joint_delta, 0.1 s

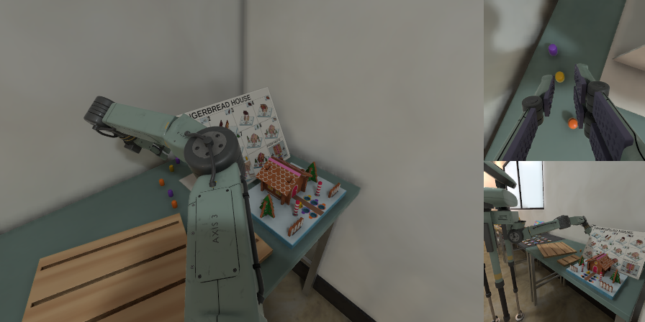R joints 14 107 -100 65 -107 87 89, 949 106 116, 47 -37 -80, -63 -78 -1, 22. Torso joints 612. Base. Camera 242 -20 539, 80 -19 -57, -23 -97 0

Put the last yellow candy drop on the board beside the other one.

R486467475459472460478501 B500500500
